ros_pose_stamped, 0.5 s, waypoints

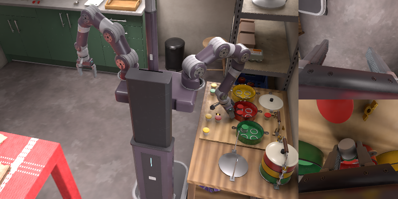R 229 -427 49, 22 -35 -91, 85 53 0, 41. L 173 528 267, 0 0 -100, 0 100 0, 94. Base. Camera -1183 -337 1396, 71 23 -67, 27 -96 -5
right_pose: {position: {x: 0.2286, y: -0.4272, z: 0.0490}, orientation: {x: 0.474, y: 0.855, z: -0.103, w: 0.185}}
right_gripper: {position: 0.0410}
left_pose: {position: {x: 0.1732, y: 0.5279, z: 0.2666}, orientation: {x: 0.000, y: -1.000, z: 0.000, w: 0.001}}
left_gripper: {position: 0.0940}
base: {forward: 0.0000, left: 0.0000, turn_left: 0.000}

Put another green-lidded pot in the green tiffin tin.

right_pose: {position: {x: 0.2402, y: -0.4178, z: 0.1613}, orientation: {x: 0.536, y: 0.816, z: -0.119, w: 0.181}}
right_gripper: {position: 0.0368}
left_pose: {position: {x: 0.1725, y: 0.5284, z: 0.2666}, orientation: {x: 0.000, y: -1.000, z: 0.000, w: 0.000}}
